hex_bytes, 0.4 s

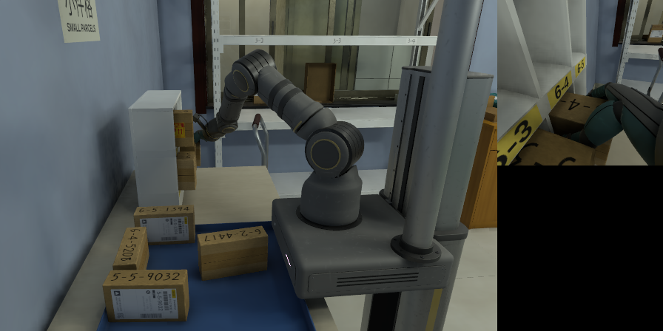R -220 383 1210, -72 69 -8, -9 2 100, 45, tips 11 10 105, 17 67 105, 3 68 105. Base. Camera 527, 0 34 94, 100 -1 0

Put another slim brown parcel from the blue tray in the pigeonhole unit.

8008077F780080080047D80679480380686F8017FF855802800800800
